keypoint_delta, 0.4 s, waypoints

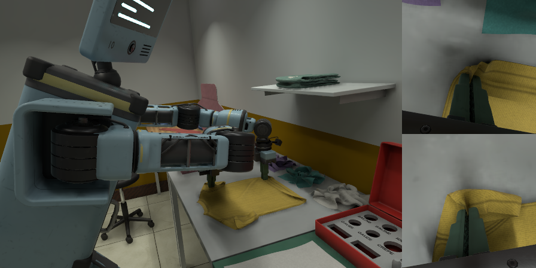R -2 443 953, -10 95 30, 96 1 28, 3. L 224 451 994, -1 100 -1, 29 -1 -96, 2. Base. Camera 466, -2 24 97, 100 10 0

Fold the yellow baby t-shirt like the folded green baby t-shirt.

R503488489494497505503497507 L500499499502500496499500505 B500500500
